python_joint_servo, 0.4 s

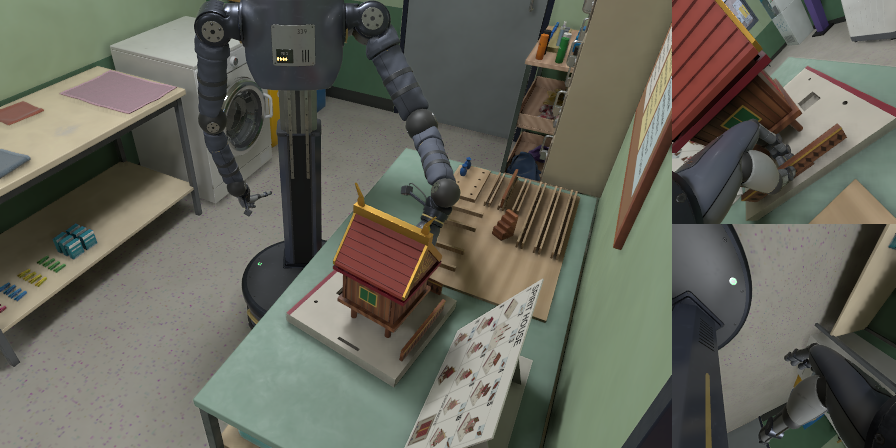R joints -6 13 -99 25 -83 32 -103, -157 -171 557, -63 68 -39, -27 -65 -71, 96, tips 15 -12 123, 21 106 124, 4 106 125, -13 107 122, -28 104 102. L joints 33 28 -18 60 63 -58 -52, 635 293 892, 7 -4 -100, -74 67 -8, 3, tips 16 -35 124, 24 -54 126, 7 -53 124, -10 -43 56, -22 -42 51. Torso joints 843. Base. Camera 1608 55 1821, -78 4 -62, 4 100 1
right.servo_j([-0.108, 0.230, -1.723, 0.431, -1.455, 0.553, -1.791])
right.gripper.move(0.096)
right.move_thumb(0.015, -0.012, 0.123)
right.move_index(0.021, 0.106, 0.124)
right.move_middle(0.004, 0.106, 0.125)
right.move_ring(-0.013, 0.107, 0.122)
right.move_little(-0.028, 0.104, 0.102)
left.servo_j([0.571, 0.482, -0.311, 1.045, 1.105, -1.019, -0.906])
left.gripper.move(0.003)
left.move_thumb(0.016, -0.035, 0.124)
left.move_index(0.024, -0.054, 0.126)
left.move_middle(0.007, -0.053, 0.124)
left.move_ring(-0.010, -0.043, 0.056)
left.move_little(-0.022, -0.042, 0.051)
torso.move(0.843)
base.move(0.000, 0.000, 0.000)

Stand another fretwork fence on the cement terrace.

right.servo_j([-0.105, 0.234, -1.727, 0.440, -1.459, 0.554, -1.780])
left.servo_j([0.575, 0.468, -0.312, 1.000, 1.111, -1.001, -0.941])
left.gripper.move(0.000)
left.move_thumb(0.016, -0.045, 0.121)
left.move_index(0.023, -0.050, 0.123)
left.move_middle(0.006, -0.046, 0.121)
left.move_ring(-0.010, -0.044, 0.055)
